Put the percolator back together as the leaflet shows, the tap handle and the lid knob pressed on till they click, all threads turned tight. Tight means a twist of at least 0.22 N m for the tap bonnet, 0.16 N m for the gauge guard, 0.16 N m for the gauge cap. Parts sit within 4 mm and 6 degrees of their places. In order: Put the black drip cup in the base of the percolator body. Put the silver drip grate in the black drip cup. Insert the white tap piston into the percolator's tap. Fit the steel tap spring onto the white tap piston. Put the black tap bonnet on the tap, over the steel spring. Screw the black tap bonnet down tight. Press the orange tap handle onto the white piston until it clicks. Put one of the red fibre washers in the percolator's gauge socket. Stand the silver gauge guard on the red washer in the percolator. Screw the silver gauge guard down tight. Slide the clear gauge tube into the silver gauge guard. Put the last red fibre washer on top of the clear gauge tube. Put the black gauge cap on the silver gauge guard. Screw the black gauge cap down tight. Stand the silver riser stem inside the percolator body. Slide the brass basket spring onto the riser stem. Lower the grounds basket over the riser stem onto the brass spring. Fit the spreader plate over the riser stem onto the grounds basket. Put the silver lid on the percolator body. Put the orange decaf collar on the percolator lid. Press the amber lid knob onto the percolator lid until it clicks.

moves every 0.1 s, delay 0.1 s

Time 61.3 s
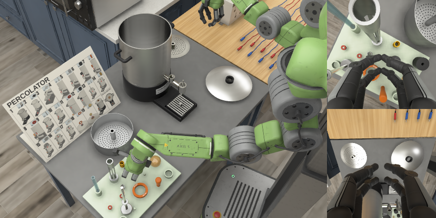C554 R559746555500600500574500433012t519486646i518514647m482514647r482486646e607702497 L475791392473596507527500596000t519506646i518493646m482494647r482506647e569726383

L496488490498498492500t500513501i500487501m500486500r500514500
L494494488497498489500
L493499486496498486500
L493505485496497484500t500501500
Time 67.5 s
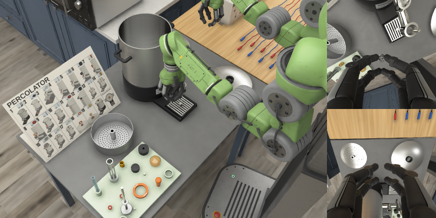C554 R559746555500600500574500433012t519486646i518514647m482514647r482486646e607702497 L517759461502600491596500527009t519512646i518487646m482494645r482506645e564706406

L526491538501509499500
Re499499501 L522494530501507499500e501498518
L514499519
L508503510501502500500
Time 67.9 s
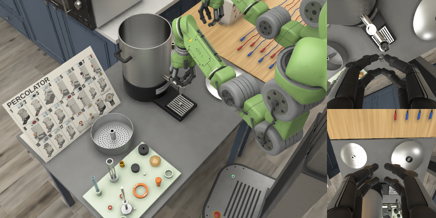C554 R559746555500600500574500433012t519486646i518514647m482514647r482486646e607702497 L526757476502600491599500515009t519512646i518487646m482494645r482506645e565703415

hold
L501500500
hold
hold
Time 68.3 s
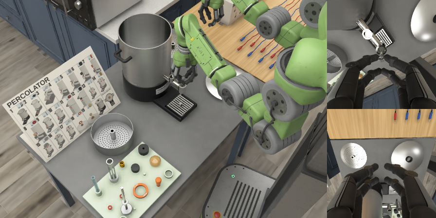C554 R559746555500600500574500433012t519486646i518514647m482514647r482486646e607702497 L527757478502600491599500514009t519512646i518487646m482494645r482506645e565703417

hold
hold
hold
L500500497
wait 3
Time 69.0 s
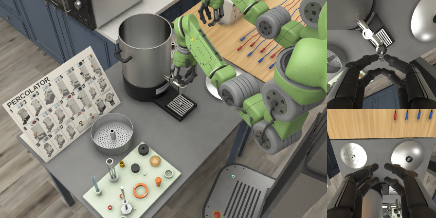C554 R559746555500600500574500433012t519486646i518514647m482514647r482486646e607702497 L527758478502600491599500514009t519512646i518487646m482494645r482506645e565704417

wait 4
L500502498
L500505499
L501506499
L501506499
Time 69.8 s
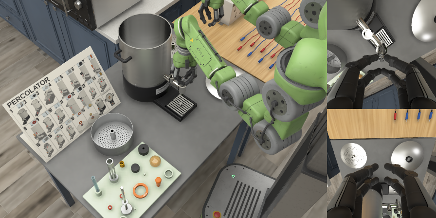C554 R559746555500600500574500433012t519486646i518514647m482514647r482486646e607702497 L527759478502600491599500514009t519512646i518487646m482494645r482506645e565704417

L501506498
L500505498
L500505498
L500505499
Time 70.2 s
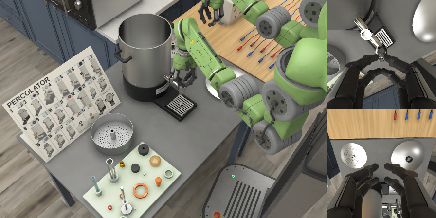C554 R559746555500600500574500433012t519486646i518514647m482514647r482486646e607702497 L527762478502600491599500514009t519512646i518487646m482494645r482506645e565705417

L501506499
L501505499
L501505498
L500505498
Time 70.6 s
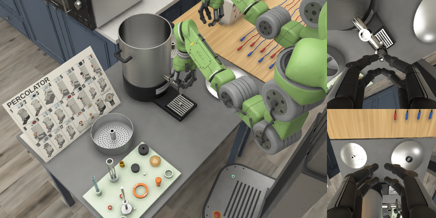C554 R559746555500600500574500433012t519486646i518514647m482514647r482486646e607702497 L527764478502600491599500514009t519512646i518487646m482494645r482506645e565707417

L500506498
L501506499
hold
hold
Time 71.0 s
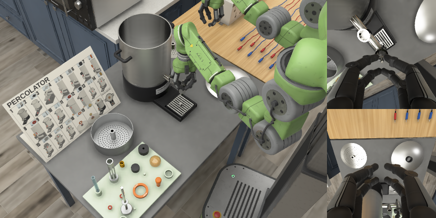C554 R559746555500600500574500433012t519486646i518514647m482514647r482486646e607702497 L527767478502600491599500514009t519512646i518487646m482494645r482506645e565708417

L500499498
L500500498
Lt500493497i500512495m500509496r500491496
Lt500497499i500505498m500504498r500496498
Lt500501500i500499500m500499500r500501500
Lt500501500m500499500r500501500
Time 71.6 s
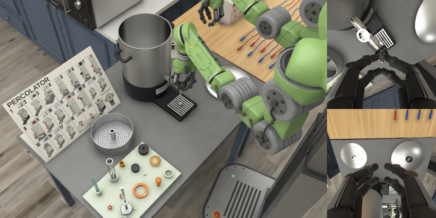C554 R559746555500600500574500433012t519486646i518514647m482514647r482486646e607702497 L527767478502600491599500514010t519512646i518487646m482494645r482506645e565708416

Lt500501500i500498500m500498500r500502500
Lt500502500i500498500m500498500r500502500
Lt500504500i500496500m500495500r500505500
Lt500505500i500496500m500491501r500509501
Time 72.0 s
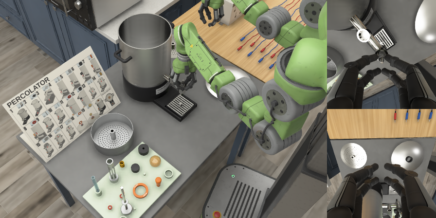C554 R559746555500600500574500433012t519486646i518514647m482514647r482486646e607702497 L527767478502600491599500514015t519515647i518484647m482492646r482508646e565708416

Lt500503500i500498500r500509501
Lt500501500m500494501
hold
Lm500498500
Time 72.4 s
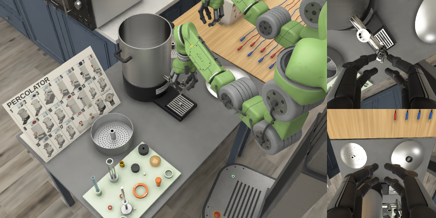C554 R559746555500600500574500433012t519486646i518514647m482514647r482486646e607702497 L527767478502600491599500514022t519519647i518481647m482483646r482517646e565708416

Lr500501500
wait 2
L501490499
L501482499
L501477498
